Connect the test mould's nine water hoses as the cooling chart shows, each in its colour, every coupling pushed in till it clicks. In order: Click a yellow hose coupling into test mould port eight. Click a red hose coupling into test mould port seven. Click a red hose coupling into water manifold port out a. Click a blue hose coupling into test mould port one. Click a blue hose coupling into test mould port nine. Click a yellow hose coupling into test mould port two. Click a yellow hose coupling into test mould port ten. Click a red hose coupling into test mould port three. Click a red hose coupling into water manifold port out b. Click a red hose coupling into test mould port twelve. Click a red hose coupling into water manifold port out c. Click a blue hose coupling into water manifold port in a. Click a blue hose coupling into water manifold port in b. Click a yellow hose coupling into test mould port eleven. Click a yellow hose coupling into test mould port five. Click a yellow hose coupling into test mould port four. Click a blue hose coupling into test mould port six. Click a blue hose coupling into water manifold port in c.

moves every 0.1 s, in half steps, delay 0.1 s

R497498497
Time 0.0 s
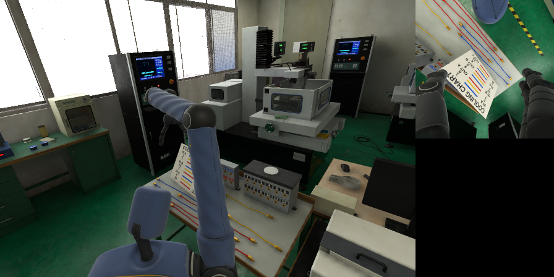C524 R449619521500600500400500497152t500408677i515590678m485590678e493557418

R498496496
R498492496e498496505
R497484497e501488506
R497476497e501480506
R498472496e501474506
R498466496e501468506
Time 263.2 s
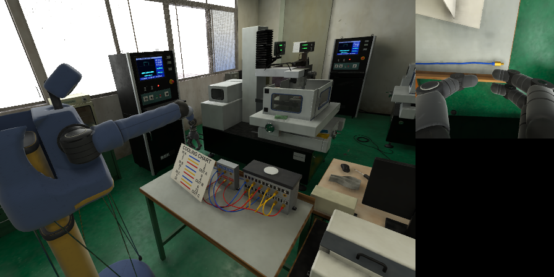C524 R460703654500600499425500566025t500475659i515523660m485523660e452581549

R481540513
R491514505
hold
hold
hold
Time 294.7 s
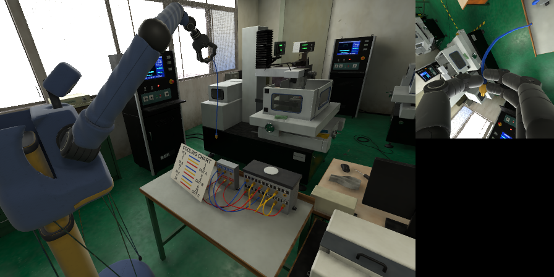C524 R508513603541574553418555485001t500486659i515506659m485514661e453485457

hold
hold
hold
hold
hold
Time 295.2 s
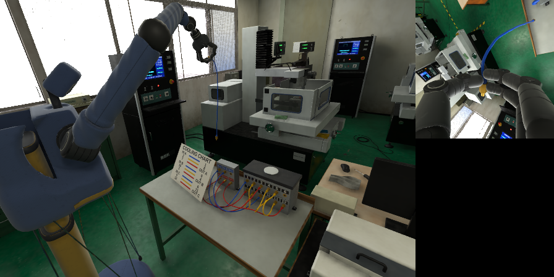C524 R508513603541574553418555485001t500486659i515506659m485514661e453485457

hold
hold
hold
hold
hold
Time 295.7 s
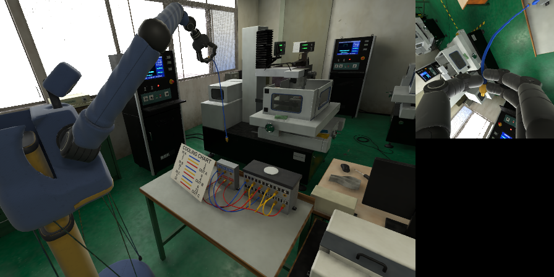C524 R508513603541574553418555485001t500486659i515506659m485514661e453485457

hold
hold
hold
hold
hold
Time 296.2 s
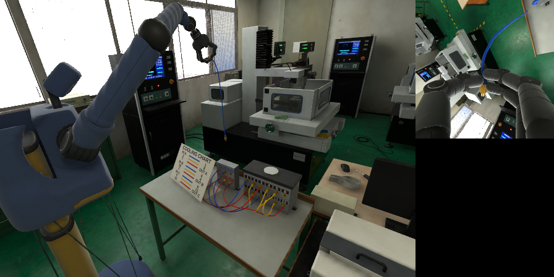C524 R508513603541574553418555485001t500486659i515506659m485514661e453485457

hold
hold
hold
hold
hold
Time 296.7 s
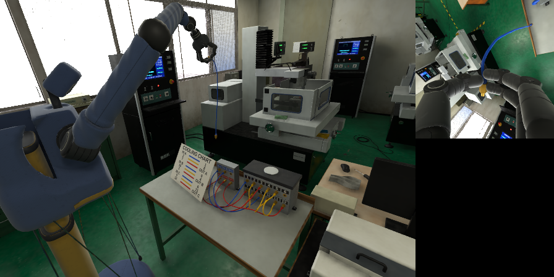C524 R508513603541574553418555485001t500486659i515506659m485514661e453485457

hold
hold
hold
hold
hold
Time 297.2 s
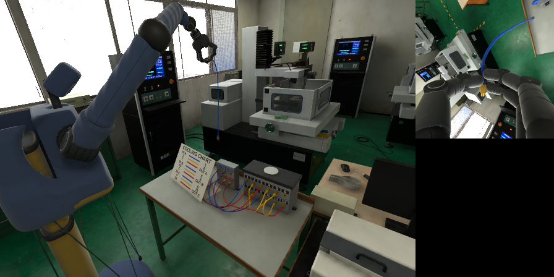C524 R508513603541574553418555485001t500486659i515506659m485514661e453485457

hold
hold
hold
hold
hold
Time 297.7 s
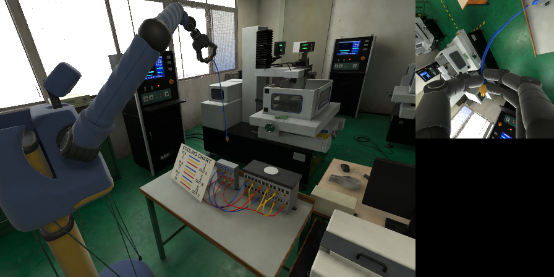C524 R508513603541574553418555485001t500486659i515506659m485514661e453485457

hold
hold
hold
hold
hold
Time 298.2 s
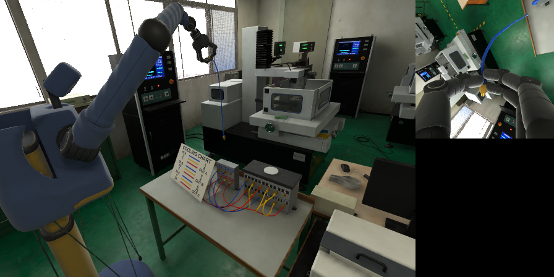C524 R508513603541574553418555485001t500486659i515506659m485514661e453485457

hold
hold
hold
hold
hold
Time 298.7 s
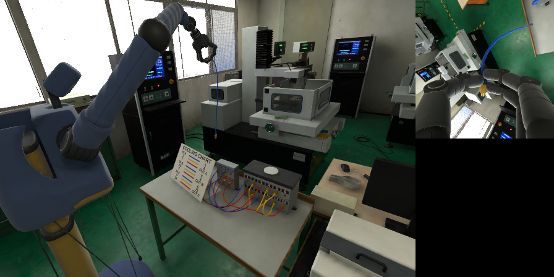C524 R508513603541574553418555485001t500486659i515506659m485514661e453485457

hold
hold
hold
hold
hold
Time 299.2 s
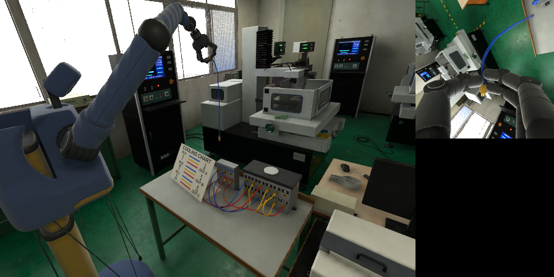C524 R508513603541574553418555485001t500486659i515506659m485514661e453485457

hold
hold
hold
hold
hold
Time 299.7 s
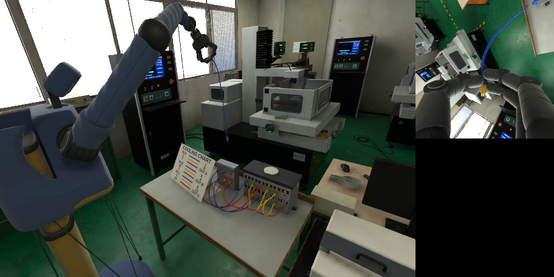C524 R508513603541574553418555485001t500486659i515506659m485514661e453485457

hold
hold
hold
hold
hold
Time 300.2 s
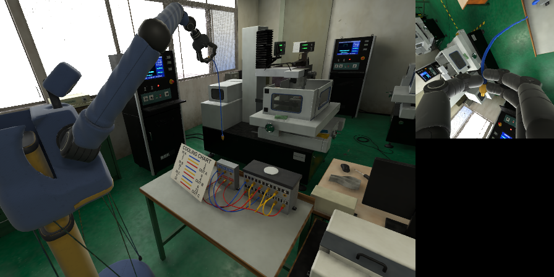C524 R508513603541574553418555485001t500486659i515506659m485514661e453485457

hold
hold
hold
hold
hold
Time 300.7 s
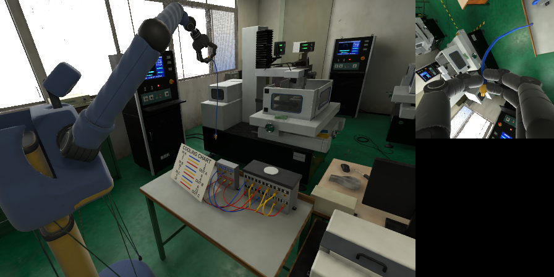C524 R508513603541574553418555485001t500486659i515506659m485514661e453485457

hold
hold
hold
hold
hold
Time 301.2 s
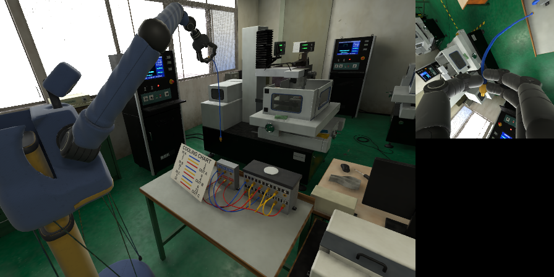C524 R508513603541574553418555485001t500486659i515506659m485514661e453485457

hold
hold
hold
hold
hold
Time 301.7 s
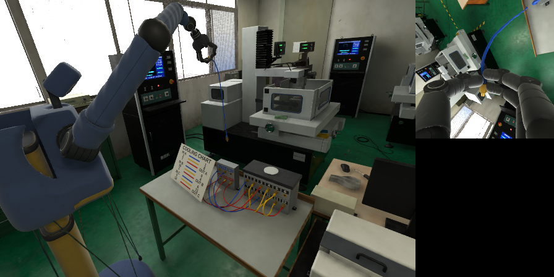C524 R508513603541574553418555485001t500486659i515506659m485514661e453485457

hold
hold
hold
hold
hold
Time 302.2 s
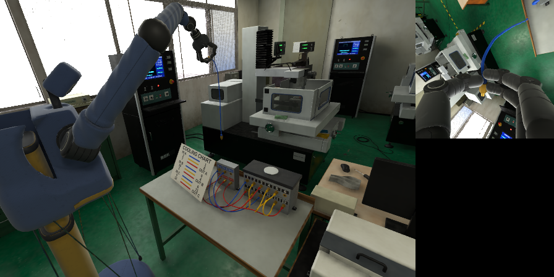C524 R508513603541574553418555485001t500486659i515506659m485514661e453485457

hold
hold
hold
hold
hold
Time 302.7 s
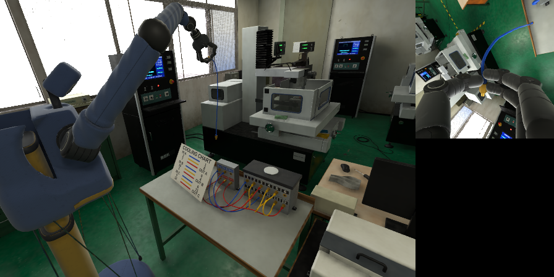C524 R508513603541574553418555485001t500486659i515506659m485514661e453485457

hold
hold
hold
hold
hold
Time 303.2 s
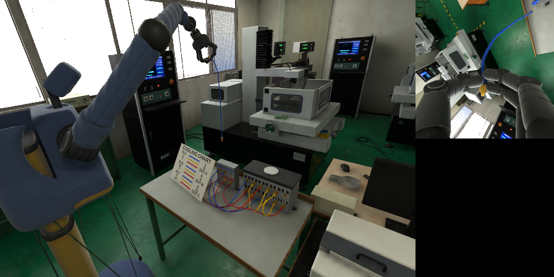C524 R508513603541574553418555485001t500486659i515506659m485514661e453485457

hold
hold
hold
hold
hold
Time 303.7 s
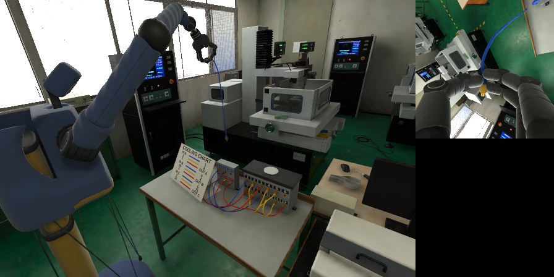C524 R508513603541574553418555485001t500486659i515505659m485514661e453485457

hold
hold
hold
hold
hold
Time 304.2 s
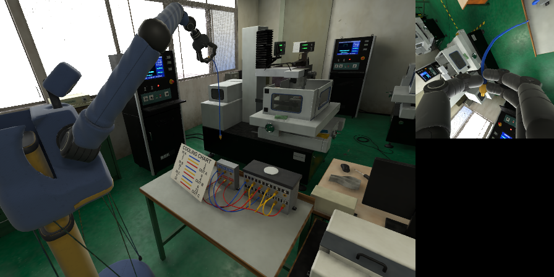C524 R508513603541574553418555485001t500486659i515505659m485514661e453485457

hold
hold
hold
hold
hold
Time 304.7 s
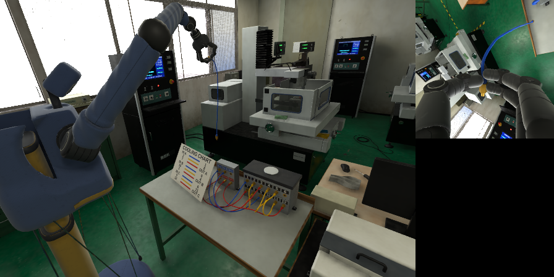C524 R508513603541574553418555485001t500486659i515505659m485514661e453485457

hold
hold
hold
hold
hold
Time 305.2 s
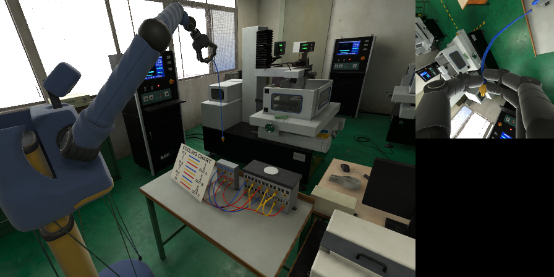C524 R508513603541574553418555485001t500486659i515505659m485514661e453485457

hold
hold
hold
hold
hold
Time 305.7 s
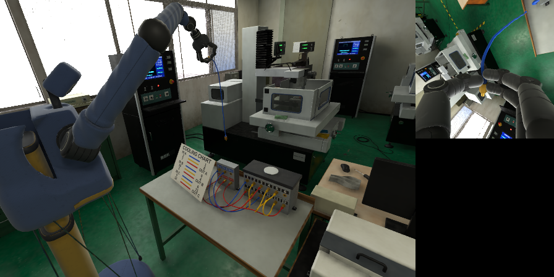C524 R508513603541574553418555485001t500486659i515505659m485514661e453485457

hold
hold
hold
hold
R505496485502502501500
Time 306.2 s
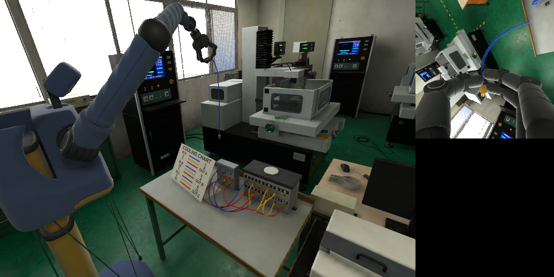C524 R508513603541574553418555485001t500486659i515505659m485514661e453485457

R518496464502506501500
R536494439504510502500
R549494423505512504500
R557496411507514505500e523522434
R558496408507514505500e520522430
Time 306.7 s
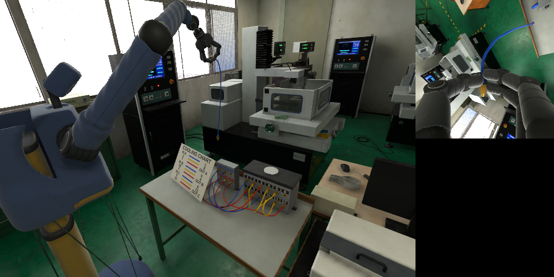C524 R515512592543574552416554492001t500486659i515505659m485514661e457487448

R556494407507514505500e520526430
R552494407507514503500e518530429
R539498401509514504500e517534418
R520504395509514504500e515538406
R493508392510514502500e512544394
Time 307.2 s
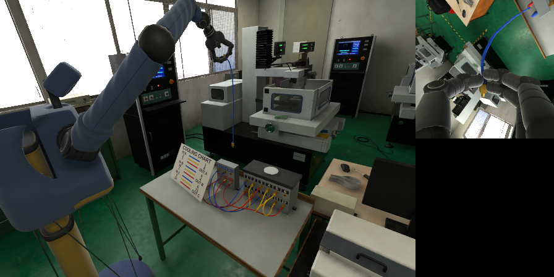C524 R531513567546572552414550507001t500486659i515505658m485514661e461494427

R467514396512512503500e508550388
R444520403514512504500e503558385
R430520410514510502500e499562388
R425522417515510500500e497568392
R424524419515510500500e495570397
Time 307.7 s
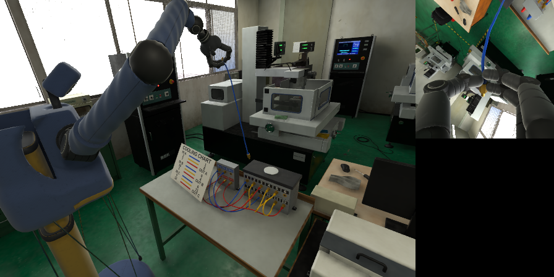C524 R523517540551566556415547523001t500486659i515505658m485514661e462507397

R423526418514510502500t500515490i500496498e493572403
R423524418514510502500e490574408
R424530420512510503500e489572416
R424540425509512504500e489570425
R427552433508514506500e491566437
